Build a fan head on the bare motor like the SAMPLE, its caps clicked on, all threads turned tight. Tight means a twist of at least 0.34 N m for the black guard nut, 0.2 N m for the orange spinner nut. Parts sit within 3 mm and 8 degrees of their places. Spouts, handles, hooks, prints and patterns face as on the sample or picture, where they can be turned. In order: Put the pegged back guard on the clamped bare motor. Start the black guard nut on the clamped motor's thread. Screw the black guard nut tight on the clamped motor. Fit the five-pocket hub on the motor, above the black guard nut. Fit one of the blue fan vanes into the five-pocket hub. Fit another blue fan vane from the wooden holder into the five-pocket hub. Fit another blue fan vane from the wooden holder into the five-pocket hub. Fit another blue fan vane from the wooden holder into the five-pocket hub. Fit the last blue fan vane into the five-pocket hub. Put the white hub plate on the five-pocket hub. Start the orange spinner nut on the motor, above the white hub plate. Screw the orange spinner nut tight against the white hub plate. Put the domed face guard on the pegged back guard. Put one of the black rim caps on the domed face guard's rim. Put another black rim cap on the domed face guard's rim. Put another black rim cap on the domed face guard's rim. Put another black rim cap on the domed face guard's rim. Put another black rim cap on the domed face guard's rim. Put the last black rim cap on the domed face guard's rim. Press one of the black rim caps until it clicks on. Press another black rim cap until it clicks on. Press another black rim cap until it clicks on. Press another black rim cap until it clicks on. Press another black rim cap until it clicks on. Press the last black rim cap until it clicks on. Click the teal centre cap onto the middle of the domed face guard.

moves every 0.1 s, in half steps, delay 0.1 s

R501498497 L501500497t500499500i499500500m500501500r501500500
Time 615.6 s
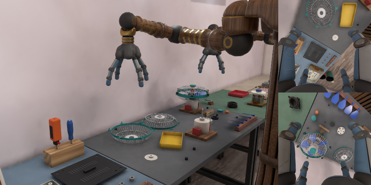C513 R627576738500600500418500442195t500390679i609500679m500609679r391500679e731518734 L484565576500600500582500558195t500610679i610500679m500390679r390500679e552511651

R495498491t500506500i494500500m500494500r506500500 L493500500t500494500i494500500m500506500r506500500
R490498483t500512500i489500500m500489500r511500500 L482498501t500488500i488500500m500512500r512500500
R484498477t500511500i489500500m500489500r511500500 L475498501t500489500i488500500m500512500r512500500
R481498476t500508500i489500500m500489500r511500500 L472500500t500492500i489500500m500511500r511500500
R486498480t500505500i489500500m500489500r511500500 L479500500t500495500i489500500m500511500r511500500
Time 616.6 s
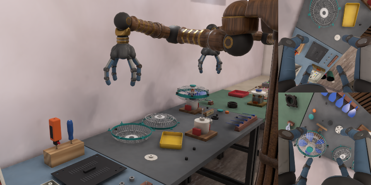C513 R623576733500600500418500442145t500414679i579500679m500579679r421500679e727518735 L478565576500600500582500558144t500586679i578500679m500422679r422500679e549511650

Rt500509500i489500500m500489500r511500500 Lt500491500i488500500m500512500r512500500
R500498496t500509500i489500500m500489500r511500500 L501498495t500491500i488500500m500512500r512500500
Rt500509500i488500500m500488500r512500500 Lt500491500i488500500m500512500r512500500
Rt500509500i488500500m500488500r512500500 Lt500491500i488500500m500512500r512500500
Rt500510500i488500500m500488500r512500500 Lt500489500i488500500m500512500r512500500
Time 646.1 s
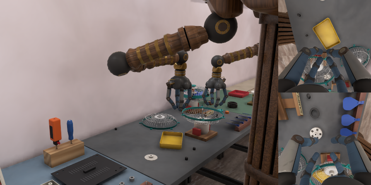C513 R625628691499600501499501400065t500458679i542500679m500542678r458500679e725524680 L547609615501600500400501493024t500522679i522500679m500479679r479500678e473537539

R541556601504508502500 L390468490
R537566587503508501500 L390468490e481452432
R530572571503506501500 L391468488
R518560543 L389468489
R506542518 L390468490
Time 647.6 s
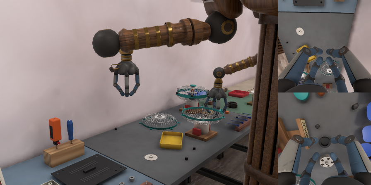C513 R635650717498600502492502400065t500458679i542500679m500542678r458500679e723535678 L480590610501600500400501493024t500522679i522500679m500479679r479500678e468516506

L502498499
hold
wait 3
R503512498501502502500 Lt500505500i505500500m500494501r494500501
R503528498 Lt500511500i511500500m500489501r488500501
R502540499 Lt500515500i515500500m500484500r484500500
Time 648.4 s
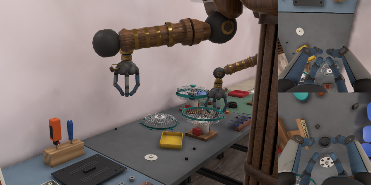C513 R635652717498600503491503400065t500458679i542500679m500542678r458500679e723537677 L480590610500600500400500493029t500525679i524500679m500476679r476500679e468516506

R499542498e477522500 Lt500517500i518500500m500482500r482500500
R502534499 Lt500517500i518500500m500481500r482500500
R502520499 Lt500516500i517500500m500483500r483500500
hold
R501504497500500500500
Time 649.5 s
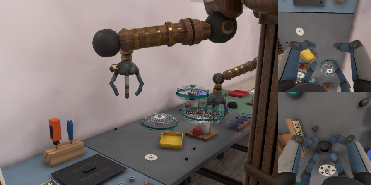C513 R635660717499600502491502400064t500458679i542500679m500542678r458500678e720540677 L480590610500600500400500493087t500554679i553500679m500447679r447500679e468516506

hold
Rm500502501
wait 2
R501502497t500505500i495501500m500496500r504500500
R501500497i495500500
Rt500505500i495500500m500495500r504500500
Rt500505500i495500500m500495500r504500500 L503496498
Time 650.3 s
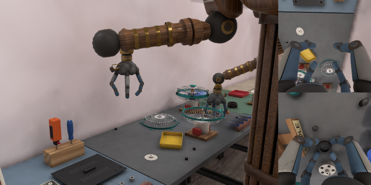C513 R635660717498600502491502400056t500463679i538500679m500538679r462500679e720540677 L480590610500600500400500493087t500554679i553500679m500447679r447500679e468516507

Rt500505500i495500500m500496500r504500500
Rt500505500i495500500m500495500r504500500
Rt500505500i495500500m500495500r504500500
Rt500499500i499500500m500501500r504500500
R502500499t500499500m500501500r505500501
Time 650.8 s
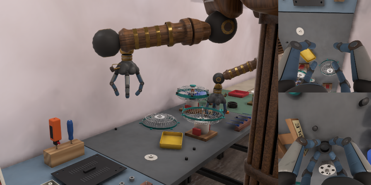C513 R635660717498600502491502400047t500468679i534500679m500535679r466500679e720540677 L481589610500600500400500493087t500554679i553500679m500447679r447500679e468516506

Rt500505498i494500498m500494498r504500498
R503496498t500511496i486500494m500485494r512500494
R503486498t500516493i478500490m500478490r519500490
R503460498i478500489m500478490r520500490
R502432496r519500491
R499404491500496500500i479501490r518499491e520444511
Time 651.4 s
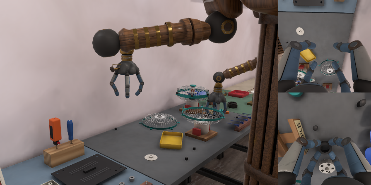C513 R635654717498600503491503400043t500470678i532500678m500532678r469500678e724536677 L481590610500600500400500493087t500554679i553500679m500447679r447500679e468516506

R495390480500492500500m499480491e515436514
R486388464500484500500e514432512
R476396447497474499500
R465414428497462499500
R454432413497452499500
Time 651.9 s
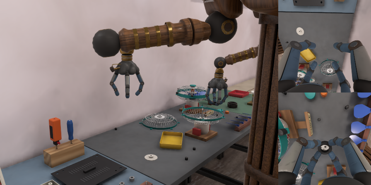C513 R632628709498600503503503400042t500470678i531500678m500532678r469500678e728521679 L481589610500600500400500493087t500554679i553500679m500447679r447500679e468516506

R448452400499446498500
R444468396499444498500e450476522
R443480394497444499500e441482523
R443482394497442499500
R444484393497442499500
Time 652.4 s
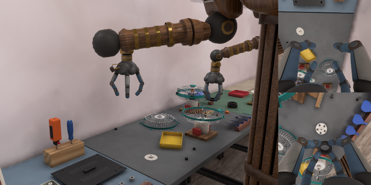C513 R618616683497600502550503414042t500470678i531500678m500532678r469500678e719513684 L480590610500600500400500493087t500554679i553500679m500447679r447500679e468516507

R446484392498442501500
R444484393498444501500i480502490r517499492
R445484395498444501500e409492514
R448484400498446501500
R456486412498454501500
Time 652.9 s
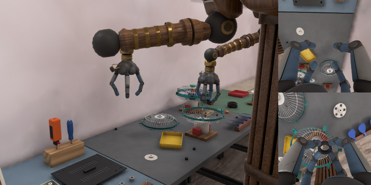C513 R602612655497600500588502453042t500470678i531500678m500532678r469500678e697511689 L480589610500600500400500493087t500554679i553500679m500447679r447500679e468516507

R469490435498466501500
R481494460498478501500
R493496481498490501500
hold
hold
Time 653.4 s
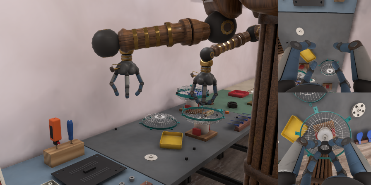C513 R593610639498600498598502480042t500470678i531500678m500532678r469500678e682510690 L480590610500600500400500493087t500554679i553500679m500447679r447500679e468516507

Ri480502491r516498493
hold
hold
hold
R504500500
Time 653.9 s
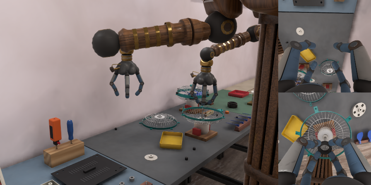C513 R593610639498600498598502479043t500470678i531500678m499532678r469499678e682511690 L480590610500600500400500493087t500554679i553500679m500447679r447500679e468516506

hold
hold
hold
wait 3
R503504501501492502500
R502512499501482502500
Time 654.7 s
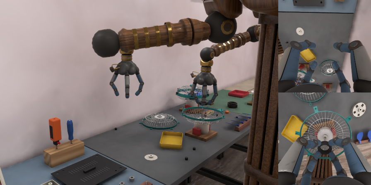C513 R593610640497600498598502480043t500470678i531500678m499532678r469499678e683511690 L480590610500600500400500493087t500554679i553500679m500447679r447500679e468516507

R502522499500470500500
R502530499500460500500
R502534499500456500500
R502536499500456500500
R502542499500462500500t499514493m501479490r516500493
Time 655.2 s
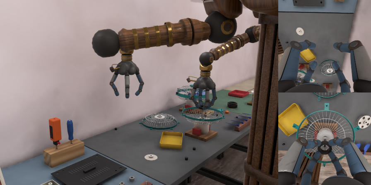C513 R593619640498600497598502518043t500470678i531500678m499532678r469499678e679512690 L480590610500600500400500493087t500554679i553500679m500447679r447500679e468516507

R501548497500472500500
R503548498500484500500e489524497
R504542500e494524497
R503532498e496520498
R503524498e496516498
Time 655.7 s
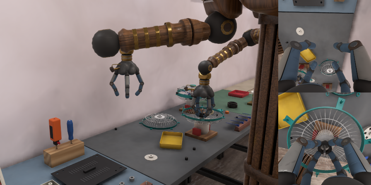C513 R593631639499600497595502531042t500470678i531500678m500532678r469500678e677518689 L480590610500600500400500493087t500554679i553500679m500447679r447500679e468516507

R502518499e495508499
R503516498e497508499
R503508498 L502498499
hold
hold
R504504500498534501500
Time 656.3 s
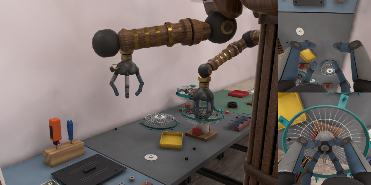C513 R593633639499600497595502531042t500470678i531500678m500532678r469500678e676519688 L480590610500600500400500493087t500554679i553500679m500447679r447500679e468516507

R503504498498570501500t499514493i480503490m500479490
R503504498500590500500
R505504497500600500500
R505504497501602502500
R504504495501602502500
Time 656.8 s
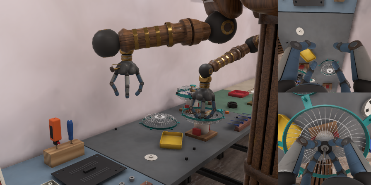C513 R593633640497600499595502470042t500470678i531500678m499532678r469500678e682529687 L480590610500600500400500493087t500554679i553500679m500447679r447500679e468516507

R502504496500604500500
R502504496498604501500t499514493r515499494
R502504496500602500500
R502504496500604500500
R502504496500606500500
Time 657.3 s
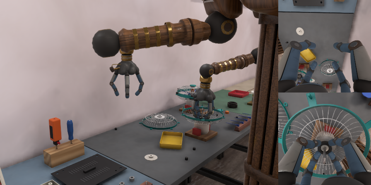C513 R593634640497600502530502405042t500470678i531500678m499532678r469499678e689547680 L480590610500600500400500493087t500554679i553500679m500447679r447500679e468516507

R501504497500610500500
R501504497500612500500
R501504497503612501500
R501504497502612499500
R499504498500614500500
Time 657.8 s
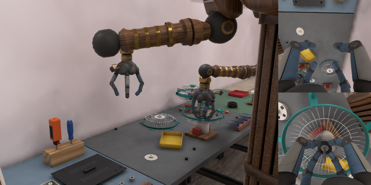C513 R593634640500600503434502425042t500470678i531500678m499532678r469499678e693568668 L480590610500600500400500493087t500554679i553500679m500447679r447500679e468516507

R499504498500616500500
R500504500500618500500
R500504500502618499500
R502504499502612499500e485564419
R502504499503606501500t499515493m502480491r515501494
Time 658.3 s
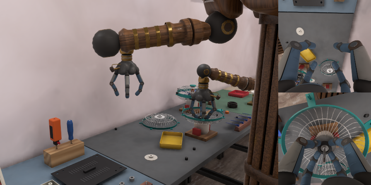C513 R593634639504600501406503533042t500470678i531500678m499532678r469499678e691592643 L480590610500600500400500493087t500554679i553500679m500447679r447500679e468516507

R503504501500600500500e489534451
R503504501500598500500e494512482
R503504501502598499500e497504495
R503504501500600500500e500504493
R503504501500600500500e501506490
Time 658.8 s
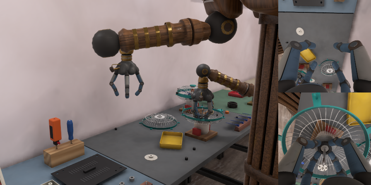C513 R593634639503600498470503595042t500470678i531500678m499532678r469500678e689597635 L480590610500600500400500493087t500554679i553500679m500447679r447500679e468516507

R503504501500600500500t499515493i481503491e502508487
R503504501500600500500t499515493e504508486
R504504500500602500500t499515493m502479490e504508484
R504504500500602500500t499515493e503510482
R504504500500600500500t499515493e503510482
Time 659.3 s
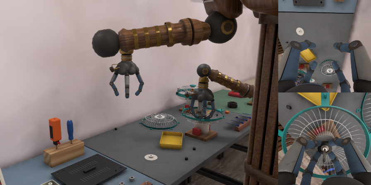C513 R593634639501600496560502580042t500470678i531500678m500532678r469500678e690600631 L480590610500600500400500493087t500554679i553500679m500447679r447500679e468516507

R504504500500590500500t499514493r515499494e503510485
R504504500500576500500t499514493e502508487
R504504500500546500500t499515493
R503504498500518500500t499515493e501500497
Rt499515493
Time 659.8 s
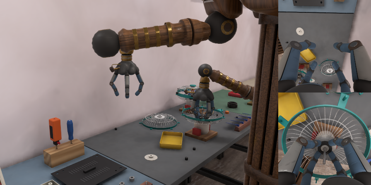C513 R593634639498600497596502528042t500470678i531500678m500532678r469500678e690601628 L480590610500600500400500493087t500554679i553500679m500447679r447500679e468516507

Rt499515493
Rt499512494i484502493m501483492r512499495
R504502500t500505498i494501498m500493498r505500499
Rt500499500i501500500m500501500r499500500
R506500499500498500500t500499500r499500500e502496511
R506498499502494499500t500499500i501500500m500502500r498500500e502490520
R504496500504470500500t500498500i501501500m500502500r498500500e506478538
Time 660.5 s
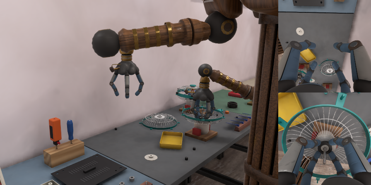C513 R593634639499600497596502528046t500468679i533500678m500534678r468500679e691601629 L480590610500600500400500493087t500554679i553500679m500447679r447500679e468516507

R504494500503438501500t500495500i505501500m500505500r495500500
R504494500502412499500t500492500i508500500m500506500r493500500e512450579
R504496500503398501500t500492499i506500500
R503498501501392502500t500496500i503500500e510432589
R502500499500390500500
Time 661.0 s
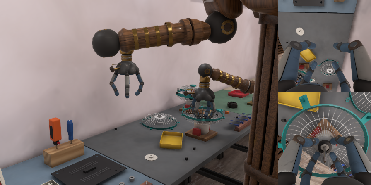C513 R593633639500600500562500579060t500460679i540500678m500540678r461500679e694590645 L480590610500600500400500493087t500554679i553500679m500447679r447500679e468516507

R502498499497388499500t500501500e498424580
R502498499497388499500t500501500
R503498501498390501500e495424566
R502498499498392501500
R503496501498392501500
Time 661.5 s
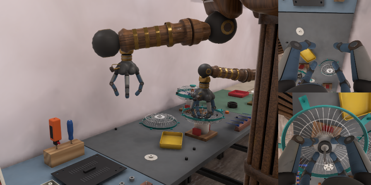C513 R593633639500600501452500588062t500459679i541500678m500541678r460500679e693566669 L480590610500600500400500493087t500554679i553500679m500447679r447500679e468516507

R504498500498394501500e484426549
R503498498498396501500
R502498499500394500500
R502498499500394500500e474432534
R503498501499396498500
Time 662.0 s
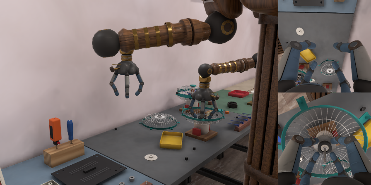C513 R593633639500600500401500516062t500459679i541500678m500541678r460500679e689551678 L480590610500600500400500493087t500554679i553500679m500447679r447500679e468516507

R503498501497396499500
R502498499498394501500e472434523
R502498499500396500500
R503498498500398500500
R504500500498400501500
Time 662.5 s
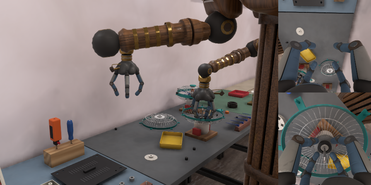C513 R593633639500600500433501426062t500459679i541500678m500541678r460500679e681533686 L480590610500600500400500493087t500554679i553500679m500447679r447500679e468516507

R503498501498400501500e469442511
R503498501500400500500
R502498499500400500500
R503498498500400500500e468448505
R504498500500400500500
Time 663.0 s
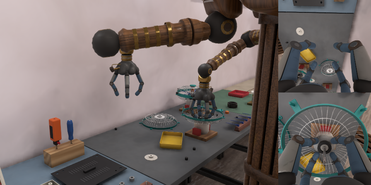C513 R593633639500600500522500402062t500459679i541500678m500541678r460500679e673518688 L480590610500600500400500493087t500554679i553500679m500447679r447500679e468516507

R503498501500400500500
R502498499498400501500e466456497
R503498498498400501500
R502498499500400500500
R504500500500400500500e466456494
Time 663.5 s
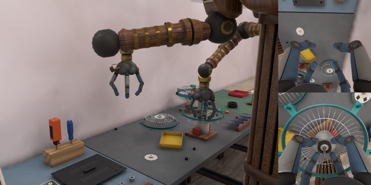C513 R593633639500600500592500462062t500459679i541500678m500541678r460500679e665505688 L480590610500600500400500493087t500554679i553500679m500447679r447500679e468516507

R502500499500404500500
R502500499500418500500
R504502500500440500500
R504500500498470501500
hold
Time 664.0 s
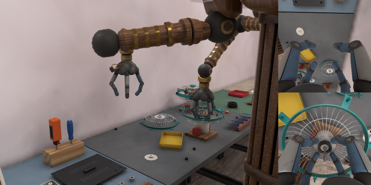C513 R593634639500600500590500543062t500459679i541500678m500541678r460500679e657495687 L480590610500600500400500493087t500554679i553500679m500447679r447500679e468516507

hold
hold
Rt500504500i497500500m500497500r504500500
Ri496500500m500496500
R502500499t500504500r505500500
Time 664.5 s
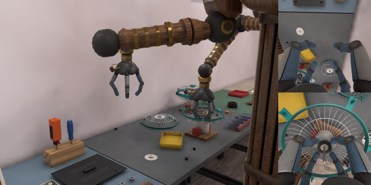C513 R593633639500600500590500543058t500462679i540500678m500539678r461500679e657495687 L480590610500600500400500493087t500554679i553500679m500447679r447500679e468515507

R502500499500502500500t500504500i496500500m500496500r505500500
Rt500504500i496500500m500496500r505500500
R502498499501508502500t500504500i496500500r505500500
R503498498501534502500t500499500i496500500m500496500r505500500e505508501
R504500500500564500500t500499500i496500500m500496500r500501500
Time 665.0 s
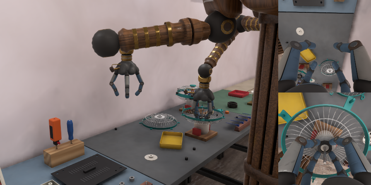C513 R593634639500600500593500537047t500467679i534500679m500534678r468500679e657496687 L480590610500600500400500493087t500554679i553500679m500447679r447500679e468515507

R503500501500584500500i501500500m500496500
R502498499500594500500i501500500m500496500r499500499
R503500498500600500500t500502499i496500499m500497499r505499498
R502500499500600500500t500508497i488500495m499490495r513499495e527546503
R502500499500600500500t500513494i481500491m499483491r520499491
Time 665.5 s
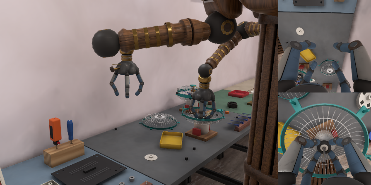C513 R593634639500600500585500447044t500467678i531500678m501530678r468501679e667507689 L480590610500600500400500493087t500554679i553500679m500447679r447500679e468516507

R502500499502600499500t500513494i480500491m499481490r522500490
R502498499502600499500e527550498
R502498499501600502500
R503498501501600502500e529550494
R503498501500600500500
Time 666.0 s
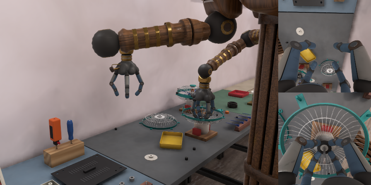C513 R593634639500600500516500401042t500468678i530500678m501529678r469501678e674519688 L480590610500600500400500493087t500554679i553500679m500447679r447500679e468516506

R503498501500600500500e524550490
R503498501500602500500
R504498500500604500500
R504498500502604499500e525558483
R504498500502604499500
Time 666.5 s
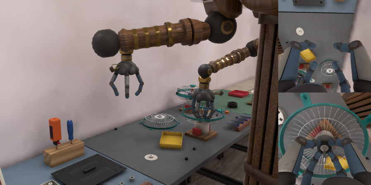C513 R593634639500600500428500431042t500468678i530501678m501530678r469501678e682534685 L480590610500600500400500493087t500554679i553500679m500447679r447500679e468516506

R504498500500606500500
R504498500500606500500e524562474
R504498500500604500500
R504498500500604500500
R506498499500606500500e517568462
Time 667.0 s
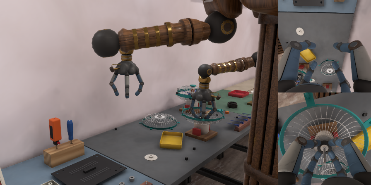C513 R593634640500600500403500523042t500469678i531501678m501530678r470501678e689551678 L480590610500600500400500493087t500554679i553500679m500447679r447500679e468516507

R505498497500608500500
R505498497500610500500
R505498497500610500500e508570447
R505498497502610499500
R503498498502610499500e500570437
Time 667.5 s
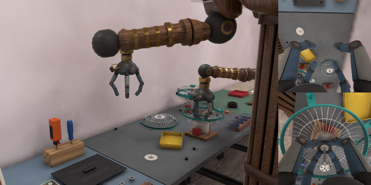C513 R593634640500600500471500596042t500468678i531500678m502530678r470501678e695571665 L480590610500600500400500493087t500554679i553500679m500447679r447500679e468516507

R503498498500610500500t500511495i480500490m497482491
R503498498500610500500e494568427
R502498496500608500500
R502498496502608499500e483562420
R502498496502598499500
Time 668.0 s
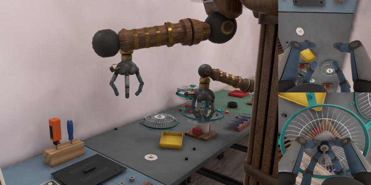C513 R593634640500600499575501566042t500468678i531500678m501529678r470501679e693594641 L480590610500600500400500493087t500554679i553500679m500447679r447500679e468516507

R502498496502580499500e481540439
R503498498502552499500
hold
R503498498501504502500
Rm498483492r522501489
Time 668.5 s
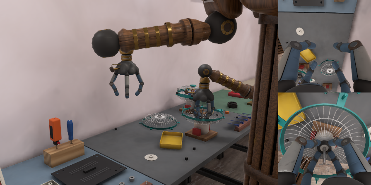C513 R593634640500600500595500530042t500468678i531500678m501529678r470501679e691600630 L480590610500600500400500493087t500554679i553500679m500447679r447500679e468516507

hold
Rt500511495i481500491m498484492r521501490
Rt500505498i491500496m499492497r510500496
Rt500499500i500500501m500499500r500500501
R501496497500496500500i501500500m500501500r499500500
Rt500499500i501500500m500502500r499500500
R502498499500478500500t500498500i501500499m500502499r498500499e503484528
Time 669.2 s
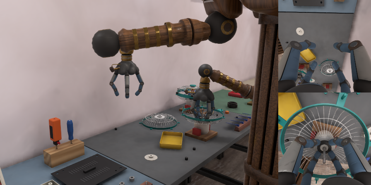C513 R593634640500600500595500531045t500466678i532500679m501531679r468500680e691600631 L480590610500600500400500493087t500554679i553500679m500447679r447500679e468516507

R502496499500446500500t500497500i502500499m500502499r497500499
R503496498500418500500t500491500i510499500m499510500r489500500e512454572
R503498501500400500500t500491500i511499500m499512500r488500500
R503498501500392500500m499510501e511432586
R503498498498390501500
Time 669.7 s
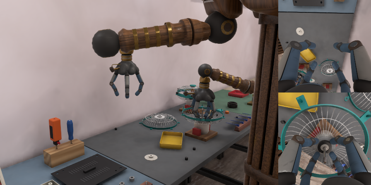C513 R593634640500600501555499583065t500457678i542500678m500542678r457500679e694587650 L480590610500600500400500493087t500554679i553500679m500447679r447500679e468516507

R503498498498388501500e503426580
R502500499498388501500
R503498501497390499500e491424568
R502498499497390499500
R502498499498390501500e486424555
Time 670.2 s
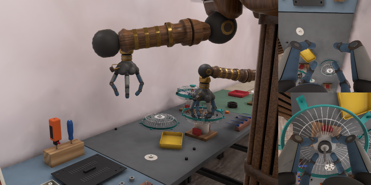C513 R593634639500600501464500593069t500456678i544500678m500545679r455500679e694571666 L480590610500600500400500493087t500554679i553500679m500447679r447500679e468516507

R503498498498392501500
R504498500498396501500
R503498501500396500500e477430539
R503498501500394500500
R502498499499394498500
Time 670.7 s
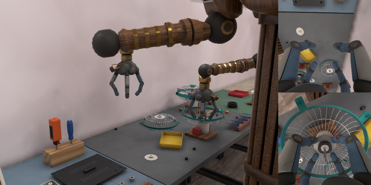C513 R593634640500600501400500508069t500456678i545500678m500545679r455500679e688547680 L480590610500600500400500493087t500554679i553500679m500447679r447500679e468516507

R502498499497396499500e471434526
R502498499498396501500
R504498500500396500500
R503498498500396500500e468440517
R502498499500398500500
